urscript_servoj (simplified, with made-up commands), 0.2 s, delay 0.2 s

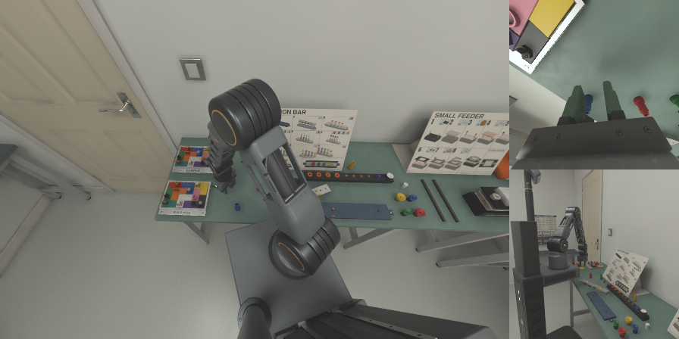R joints -25 35 124 2 21 -18, 391 155 82, 0 2 -100, 64 -77 -1, 30. Torso joints 571. Base. Camera 7 146 785, 52 -16 -84, -30 -95 0
servoj([-0.4299, 0.6092, 2.1623, 0.0408, 0.3649, -0.3064])
rq_move(173)
set_torso([0.571])
set_base([0.000, 0.000, 0.0000])

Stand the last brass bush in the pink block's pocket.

servoj([-0.0645, 0.5679, 2.2591, 0.0172, 0.3125, -0.1921])
set_base([0.000, 0.000, 0.0003])
